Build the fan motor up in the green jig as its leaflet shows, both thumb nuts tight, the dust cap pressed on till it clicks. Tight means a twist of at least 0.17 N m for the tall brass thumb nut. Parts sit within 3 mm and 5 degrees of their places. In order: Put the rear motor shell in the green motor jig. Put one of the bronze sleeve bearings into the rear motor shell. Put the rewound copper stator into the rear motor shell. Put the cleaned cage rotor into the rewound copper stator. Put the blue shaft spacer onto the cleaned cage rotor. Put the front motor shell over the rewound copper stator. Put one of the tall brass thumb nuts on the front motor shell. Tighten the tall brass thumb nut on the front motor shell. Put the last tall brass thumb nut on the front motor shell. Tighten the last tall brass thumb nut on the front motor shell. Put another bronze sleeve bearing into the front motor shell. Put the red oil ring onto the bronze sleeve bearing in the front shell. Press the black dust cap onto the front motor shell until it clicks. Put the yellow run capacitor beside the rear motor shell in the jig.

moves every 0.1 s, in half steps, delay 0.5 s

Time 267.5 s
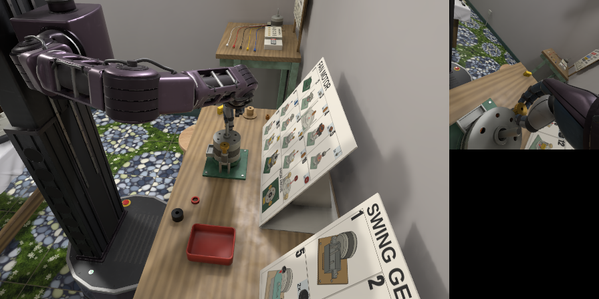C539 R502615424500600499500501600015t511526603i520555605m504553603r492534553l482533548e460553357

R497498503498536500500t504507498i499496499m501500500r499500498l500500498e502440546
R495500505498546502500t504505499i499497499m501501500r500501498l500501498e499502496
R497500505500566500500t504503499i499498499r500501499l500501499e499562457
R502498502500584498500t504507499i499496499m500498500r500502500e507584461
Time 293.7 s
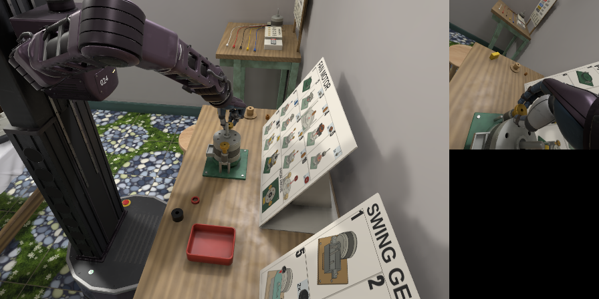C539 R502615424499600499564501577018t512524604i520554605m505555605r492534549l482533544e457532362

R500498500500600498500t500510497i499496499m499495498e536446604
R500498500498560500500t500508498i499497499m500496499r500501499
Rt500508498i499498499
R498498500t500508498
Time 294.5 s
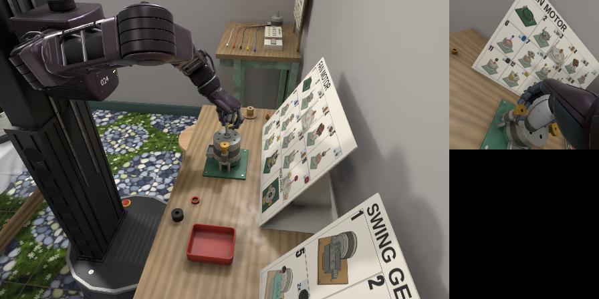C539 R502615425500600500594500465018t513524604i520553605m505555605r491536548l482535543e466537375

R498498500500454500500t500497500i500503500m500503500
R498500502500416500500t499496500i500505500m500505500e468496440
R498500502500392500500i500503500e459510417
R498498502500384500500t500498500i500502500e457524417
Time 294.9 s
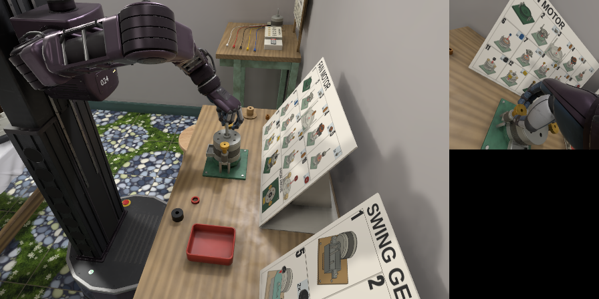C539 R502615424500600500593500463018t513524604i520554605m506555605r491537547l482535543e466537376

R500500502502400500500i500501500r500498503l500498502
R500500502502420500500t500499500i500502500r500499503l500499502
R499498504502436500500r500498505l500498505
R497498503500440500500r500499504e496460518
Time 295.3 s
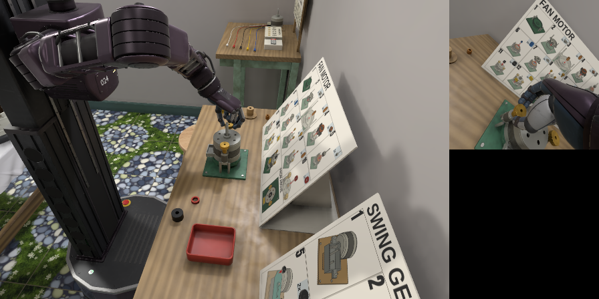C539 R502615424500600500599500483023t513521604i520556605m506557605r491537547l482535543e463537369

R502498500500446498500e499486506
R504498501500452498500l501500501
R502500502502454500500r500500502l501500501
R498500502500452500500m499500500l501500501
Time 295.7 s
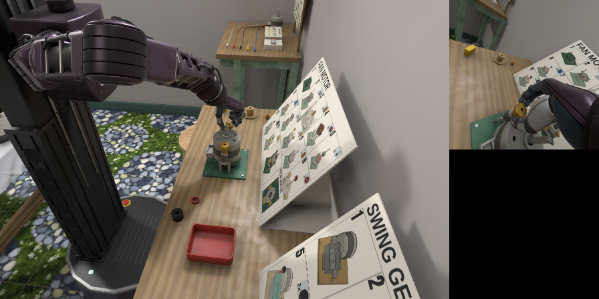C539 R502615424499600499582501558029t513519604i520559605m506560605r492535549l482534544e457538358

R498500502500450500500l500500501
R497500503500428500500l500500501
R497500503500404500500e530568523
R498500502500386500500
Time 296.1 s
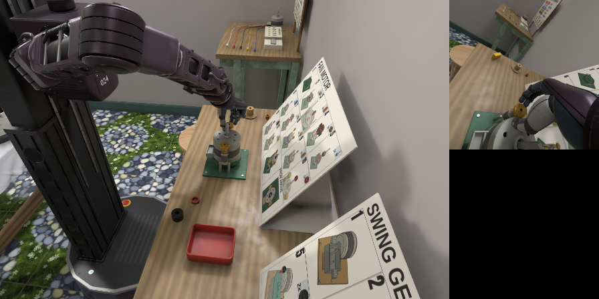C539 R502615424500600499555501584030t513518604i520560605m506560605r492534553l482533548e457536359

R499498504500388500500e545534565
R499498504502424500500
R499498504500466500500
hold
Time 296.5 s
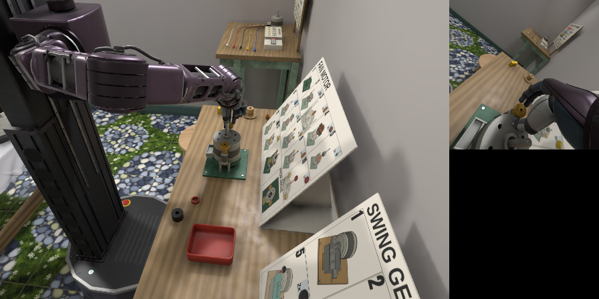C539 R502615424500600499520501598030t513518604i520560605m505560605r492534555l482533549e458551355

hold
R498500502
Rt500504500i500496500m500495500
R498500502500502500500
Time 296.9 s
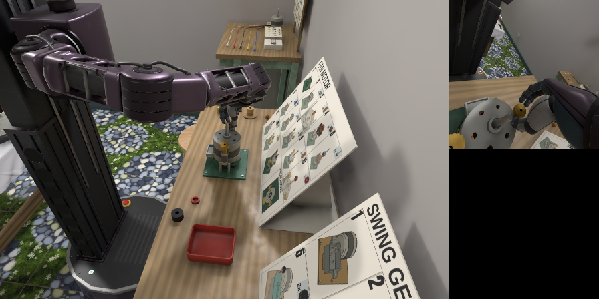C539 R502615424500600501452499588030t513518604i520560605m505560605r492534555l482533550e466559365

R500500502500506500500t500504500m500495500
R500500502500508500500i500500501m500499500
R500498502498528500500t501514496i499494499m500493497r500500499l500500499
R498498502498566500500t503528489i498487496m500487494r500500497l501500498e471480455
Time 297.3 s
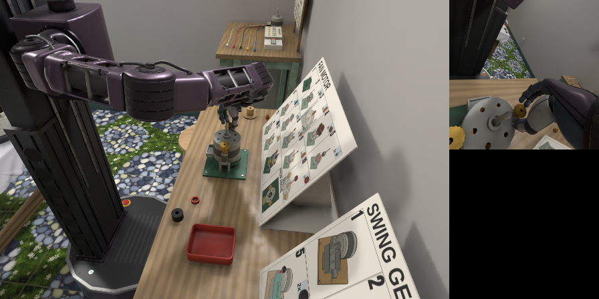C539 R502615424500600500449500586030t513518604i520560605m505560605r492534555l482533550e466559366

R498498502498600498500t504535483i498483494m499483492
R498498502500610498500t504530485i498485494m499486493l501500498e456440449
R497498503502602498500t503526488i498486495m500487494r500500498l501500498
R499498506502578500500t503522491i498488496m501490496r500500498
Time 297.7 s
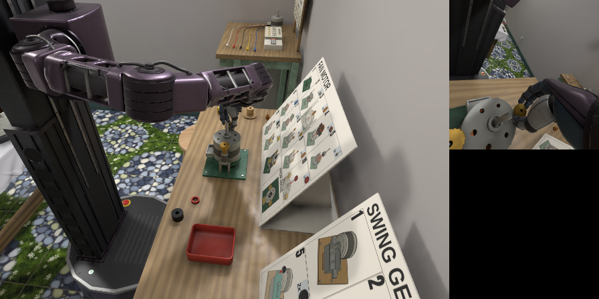C539 R502615424499600500452500588022t513522604i520557605m505556605r492534555l482533550e466559365

R499498506500558500500t502517494i498491497m501492497r500500498l500500498
R499498504500548500500t503513496i498494498m501495498r500500498l500500498
R499498504500546500500t502509498i499496499m501497499r500500498e500420545
R495500503500550502500t502506499i499497500m501498500r500500498l500501498e500468518
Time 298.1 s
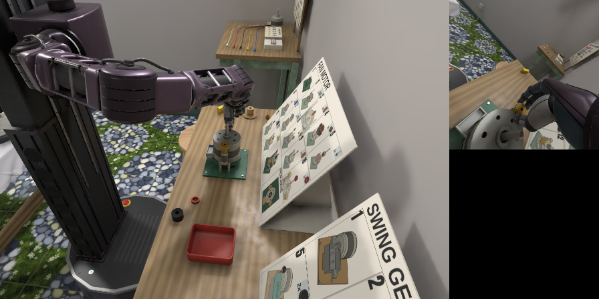C539 R502615424500600499508501600015t512527603i520555605m503553604r492534553l483533548e459552356

R495500505500564502500t503506499i499498500r500501498l500501499e499536477
R500500502500576498500t504505499e502574462
R502498500500588498500t505505499m500497499r500501500l500501500
R502498502498602498500t505504499
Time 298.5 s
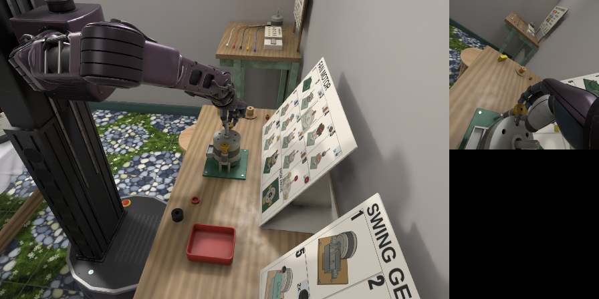C539 R502615424500600500552500585016t512525604i520555605m504553604r492534550l483533545e457537359

R501498504498614500500t504506499e542508559
R499498504498616500500t504508498i500497499m500496499e546468596
R499498504498596498500t504510498i500496499r499501499e535450600
R500498502497556497500t505511497m500495498
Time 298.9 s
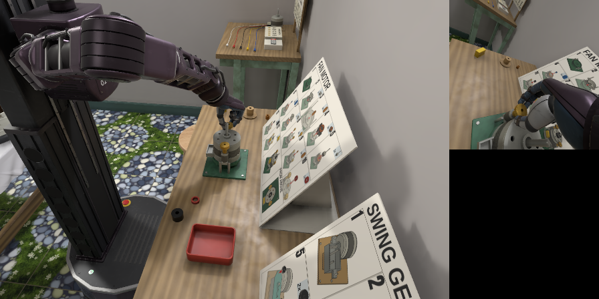C539 R502615424499600500582501557018t510524604i520555605m505555605r492535548l482534544e457539358

Rt503509498m499493498l500501499
Rt502506499i500499500m499495498
Rl501500500
Rr500500501l500499501
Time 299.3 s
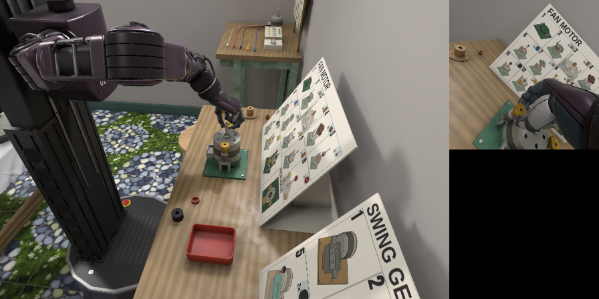C539 R502615424499600501599501487019t511523604i519555605m505554605r492535548l482534544e464541368

Rt501504499i499500500m499496499l500500501
R498498500500496500500t500501500i500499500m500499500r501500500l500501500
R498498498500484500500t500499500i500501500m500501500r500500499
R498500498500452502500t500497500i500503500m500503500l500500499e483494466
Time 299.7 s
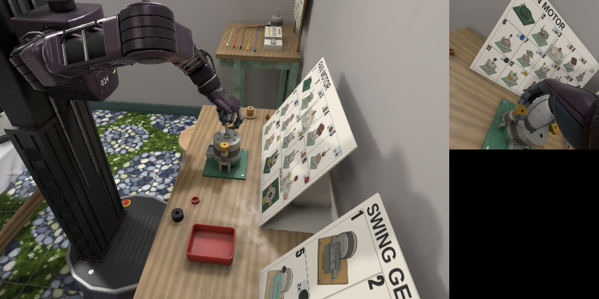C539 R502615425500600500593500464018t513524604i520554605m506555606r491536548l482535543e466537376

R498500500500420502500t500495500i500505500m500505500
R498500502500400500500m500505500e462512422
R498500502500396500500m500504500e462524424
R498500502500398500500i500501500m500501500r500500501l500500502e466516441
R500498502500402500500t499499500i500501500m500500499r500499505l501498504
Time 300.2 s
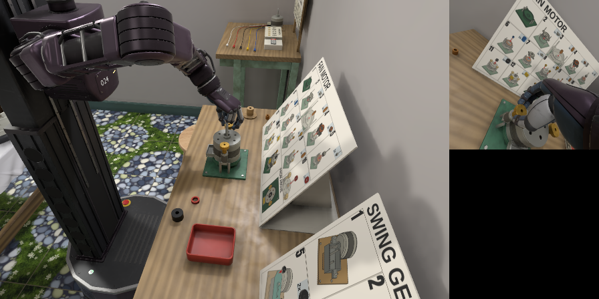C539 R502615424500600500595500468020t514523605i520554605m506556606r492536548l482535544e466537374

R499498504502418500500i500501500l501499503
R503498503502438498500e498464518
R504498501500452498500r500500502l500500501e499510494
R502498500500454498500l500500501
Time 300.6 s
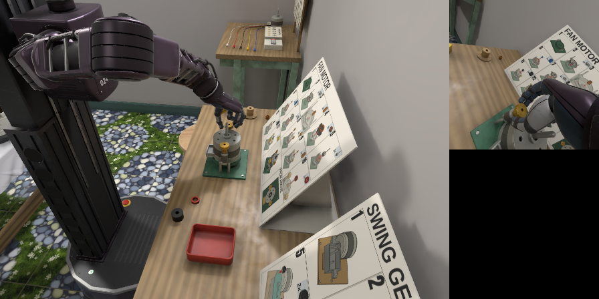C539 R502615424499600499593501538029t514518605i520559605m506561606r491536547l481535543e459539361

R500500502502446500500r500500502l500500501e498600452
R500500502500426500500l500500501
R498500502500422500500l500500501
R497498503502448500500r500500501l500500501
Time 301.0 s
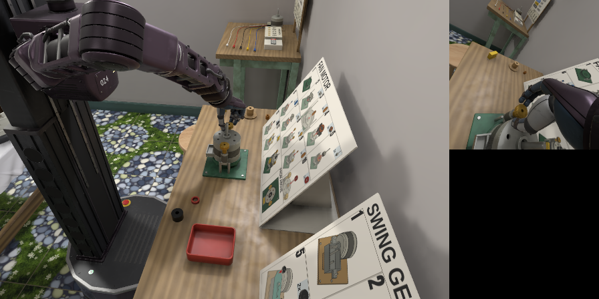C539 R501615424499600499564501576030t513518605i520560605m506561605r491534552l482534546e457533361

R497498503502478498500l500500501
hold
Rr500499501
hold
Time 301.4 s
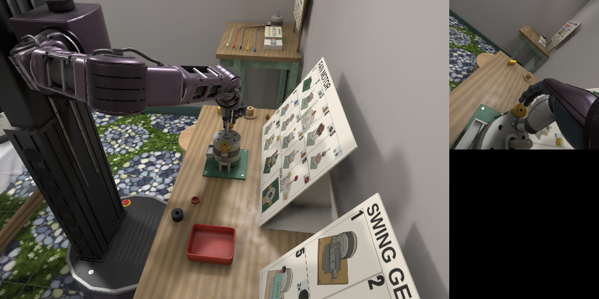C539 R502615424500600499523501597030t513518605i520560605m506561605r491534554l482534548e457549354

hold
R500500502498502500500t500506500i500495500m500495500l501499501
R500500502498504500500
R498500502500508500500m500495500
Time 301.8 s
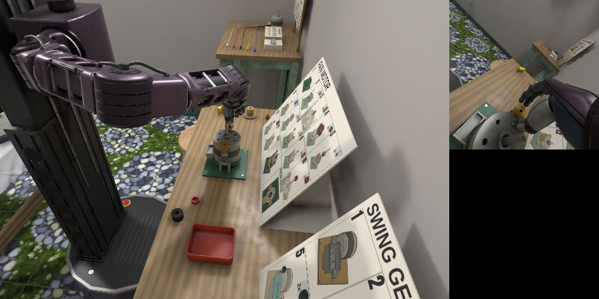C539 R502615424500600501507499600030t513518605i520560605m506561605r491534555l481534549e458555355

R497498503500514500500t500505499m500499500
R499500504500538500500t502516495i499494498m499495498r500500498l500500499
R500500502498564500500t503525490i499489496m499490495l500500498
R497500503500574500500t503525490r500500497l501500498
R497498503500570500500t504523491i498488496m500489496l501500498e494448509
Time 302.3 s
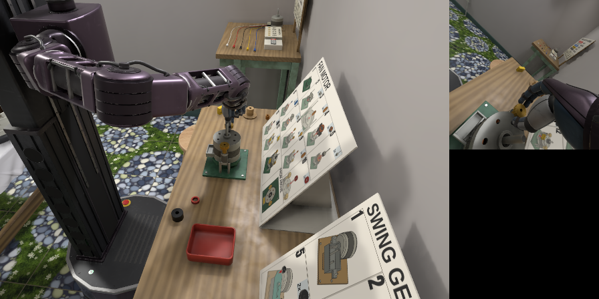C539 R502615424500600500509500600023t513521605i520557605m506558605r491533556l482533550e458555355

R499498504500568500500t505519493i498490497m500491497r500500498l501501498e496482501
R499498504500574500500t508519493r500500498
R499498504500586498500t508516495i498493498m500493498r500500498l500500498
R502498502500598498500t508512497i498495499m500495499r500500498l500500498
